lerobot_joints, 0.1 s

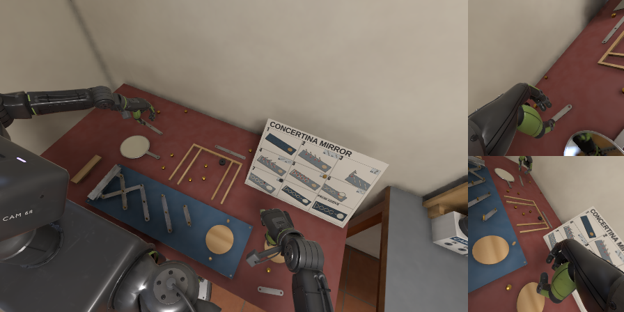R joints 69 114 -78 135 103 -43 -20, 291 -354 159, 0 1 -100, 81 58 1, 10, tips 18 29 106, 18 65 108, 6 43 74, -10 40 66, -21 39 60. L joints 87 63 -101 100 68 -40 28, 541 288 89, 4 -1 -100, -95 32 -4, 24, tips 15 -27 125, 24 -66 126, 6 -66 125, -10 -41 65, -22 -39 60. Torso joints 457. Base. Camera 77 -300 838, 52 18 -84, 41 -91 6
{"right_j1.pos": 69.1, "right_j2.pos": 113.9, "right_j3.pos": -77.7, "right_j4.pos": 135.0, "right_j5.pos": 103.3, "right_j6.pos": -43.3, "right_j7.pos": -19.8, "right_grip.pos": 11, "right_thumb_x.pos": 17.6, "right_thumb_y.pos": 28.8, "right_thumb_z.pos": 106.5, "right_index_x.pos": 17.7, "right_index_y.pos": 65.0, "right_index_z.pos": 107.9, "right_middle_x.pos": 6.4, "right_middle_y.pos": 43.2, "right_middle_z.pos": 74.1, "right_ring_x.pos": -9.9, "right_ring_y.pos": 40.4, "right_ring_z.pos": 65.8, "right_little_x.pos": -21.3, "right_little_y.pos": 39.3, "right_little_z.pos": 59.6, "left_j1.pos": 86.7, "left_j2.pos": 63.3, "left_j3.pos": -101.5, "left_j4.pos": 99.7, "left_j5.pos": 67.8, "left_j6.pos": -39.6, "left_j7.pos": 28.5, "left_grip.pos": 25, "left_thumb_x.pos": 15.0, "left_thumb_y.pos": -27.4, "left_thumb_z.pos": 124.5, "left_index_x.pos": 23.6, "left_index_y.pos": -65.8, "left_index_z.pos": 125.6, "left_middle_x.pos": 6.1, "left_middle_y.pos": -66.2, "left_middle_z.pos": 125.2, "left_ring_x.pos": -10.0, "left_ring_y.pos": -40.8, "left_ring_z.pos": 65.4, "left_little_x.pos": -21.6, "left_little_y.pos": -38.9, "left_little_z.pos": 59.8, "t1.pos": 456.8, "forward.pos": 0.0, "left.pos": 0.0, "turn_left.pos": 0.0}

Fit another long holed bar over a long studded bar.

{"right_j1.pos": 69.1, "right_j2.pos": 113.9, "right_j3.pos": -77.7, "right_j4.pos": 135.0, "right_j5.pos": 103.3, "right_j6.pos": -43.3, "right_j7.pos": -19.8, "right_grip.pos": 11, "right_thumb_x.pos": 17.5, "right_thumb_y.pos": 28.7, "right_thumb_z.pos": 106.5, "right_index_x.pos": 17.7, "right_index_y.pos": 64.9, "right_index_z.pos": 107.8, "right_middle_x.pos": 6.4, "right_middle_y.pos": 43.3, "right_middle_z.pos": 74.2, "right_ring_x.pos": -10.0, "right_ring_y.pos": 40.4, "right_ring_z.pos": 65.8, "right_little_x.pos": -21.1, "right_little_y.pos": 39.4, "right_little_z.pos": 59.7, "left_j1.pos": 87.0, "left_j2.pos": 63.4, "left_j3.pos": -101.3, "left_j4.pos": 99.5, "left_j5.pos": 68.2, "left_j6.pos": -39.9, "left_j7.pos": 28.3, "left_grip.pos": 24, "left_thumb_x.pos": 14.9, "left_thumb_y.pos": -27.5, "left_thumb_z.pos": 124.5, "left_index_x.pos": 24.4, "left_index_y.pos": -66.4, "left_index_z.pos": 126.4, "left_middle_x.pos": 6.2, "left_middle_y.pos": -65.8, "left_middle_z.pos": 125.6, "left_ring_x.pos": -10.0, "left_ring_y.pos": -39.9, "left_ring_z.pos": 66.2, "left_little_x.pos": -21.4, "left_little_y.pos": -39.0, "left_little_z.pos": 59.8, "t1.pos": 456.8, "forward.pos": 0.0, "left.pos": 0.0, "turn_left.pos": 0.0}
